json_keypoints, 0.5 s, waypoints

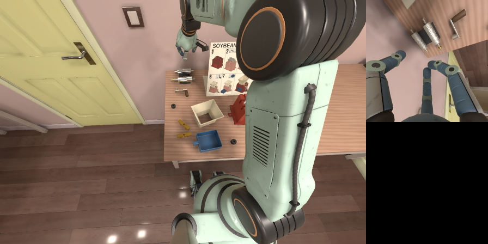R 630 169 220, 38 9 -92, -45 89 -10, 35, tips 0 -57 147, 9 5 147, -9 5 147. Base. Camera 36 207 620, 46 -2 -89, -5 -100 0
{"arm": {"points": [585.2, 158.8, 330.4, 642.7, 144.8, 222.3, 617.9, 194.1, 217.0], "thumb": [0.0, -56.8, 147.1], "index": [8.7, 5.3, 146.8], "middle": [-8.7, 5.3, 146.8]}, "base": [0.0, 0.0, 0.000]}

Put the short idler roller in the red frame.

{"arm": {"points": [617.6, 162.8, 291.9, 683.0, 157.2, 187.8, 639.8, 188.4, 173.6], "thumb": [0.0, -56.5, 147.1], "index": [8.9, 5.6, 147.0], "middle": [-8.9, 5.6, 147.0]}, "base": [0.4, -0.1, 0.000]}
